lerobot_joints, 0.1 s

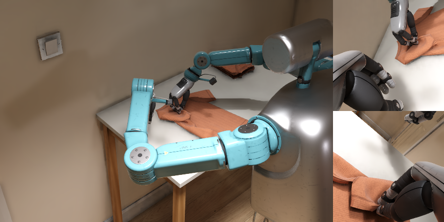R joints 97 10 -92 59 109 -51 -40, 616 40 29, 1 3 -100, 19 98 4, 0, tips 15 38 125, 22 49 125, 4 48 126. L joints 86 59 -62 107 81 -67 4, 562 234 122, 0 0 -100, -75 66 0, 23, tips 15 -28 124, 21 -66 125, 4 -66 125. Torso joints 180. Base. Camera -419 1008 1097, 60 -52 -60, -66 -75 0
{"right_j1.pos": 96.8, "right_j2.pos": 9.7, "right_j3.pos": -92.3, "right_j4.pos": 58.6, "right_j5.pos": 109.5, "right_j6.pos": -50.5, "right_j7.pos": -39.8, "right_grip.pos": 0, "right_thumb_x.pos": 14.9, "right_thumb_y.pos": 38.4, "right_thumb_z.pos": 125.2, "right_index_x.pos": 21.8, "right_index_y.pos": 49.5, "right_index_z.pos": 125.4, "right_middle_x.pos": 3.6, "right_middle_y.pos": 48.0, "right_middle_z.pos": 125.7, "left_j1.pos": 85.6, "left_j2.pos": 58.9, "left_j3.pos": -61.9, "left_j4.pos": 107.2, "left_j5.pos": 81.2, "left_j6.pos": -67.1, "left_j7.pos": 4.3, "left_grip.pos": 24, "left_thumb_x.pos": 15.0, "left_thumb_y.pos": -28.2, "left_thumb_z.pos": 124.2, "left_index_x.pos": 20.9, "left_index_y.pos": -65.8, "left_index_z.pos": 125.0, "left_middle_x.pos": 3.7, "left_middle_y.pos": -65.8, "left_middle_z.pos": 125.0, "t1.pos": 180.2, "forward.pos": 0.0, "left.pos": 0.0, "turn_left.pos": 0.0}

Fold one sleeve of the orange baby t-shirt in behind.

{"right_j1.pos": 97.4, "right_j2.pos": 9.5, "right_j3.pos": -92.0, "right_j4.pos": 58.6, "right_j5.pos": 109.5, "right_j6.pos": -51.1, "right_j7.pos": -39.4, "right_grip.pos": 0, "right_thumb_x.pos": 20.9, "right_thumb_y.pos": 80.4, "right_thumb_z.pos": 101.8, "right_index_x.pos": 17.3, "right_index_y.pos": 22.4, "right_index_z.pos": 110.0, "right_middle_x.pos": 5.7, "right_middle_y.pos": 33.3, "right_middle_z.pos": 116.4, "left_j1.pos": 85.6, "left_j2.pos": 58.9, "left_j3.pos": -61.9, "left_j4.pos": 107.1, "left_j5.pos": 81.2, "left_j6.pos": -67.1, "left_j7.pos": 4.3, "left_grip.pos": 24, "left_thumb_x.pos": 15.0, "left_thumb_y.pos": -28.3, "left_thumb_z.pos": 124.2, "left_index_x.pos": 20.9, "left_index_y.pos": -66.5, "left_index_z.pos": 125.0, "left_middle_x.pos": 4.3, "left_middle_y.pos": -66.1, "left_middle_z.pos": 124.9, "t1.pos": 180.2, "forward.pos": -0.1, "left.pos": -0.1, "turn_left.pos": 0.0}
